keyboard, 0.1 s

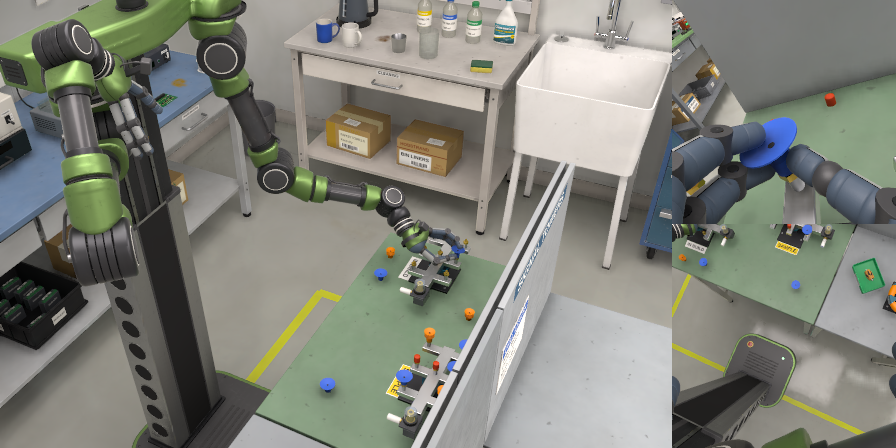R -377 680 1212, 39 92 5, 1 5 -100, 126, tips 0 -75 146, 12 74 147, -12 74 147. L 292 1323 1591, 91 31 -27, -39 44 -81, 9, tips 0 10 142, 12 -20 146, -12 -12 148. Base. Camera 2285, -2 61 80, 100 3 0

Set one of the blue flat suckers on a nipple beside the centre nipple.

L> r12 x9
